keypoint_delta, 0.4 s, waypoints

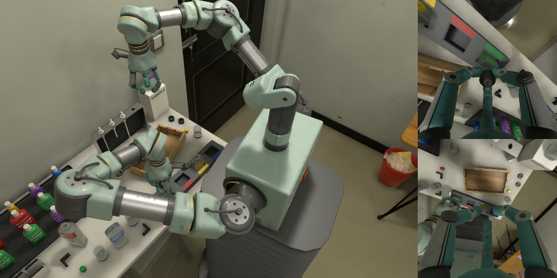R -220 687 807, 0 100 0, 73 0 68, 24, tips 0 -20 146, 17 10 146, -17 10 147. L -181 949 585, 0 100 0, 47 0 -88, 21, tips 0 19 146, 16 -10 146, -16 -9 146. Base. Camera 1958, -1 77 64, 100 2 0

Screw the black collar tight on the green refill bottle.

R498499499504501504498500498t500500500i500500500m500500500 L498498500485500509515500491t500477488i477516483m528514481 B500500500
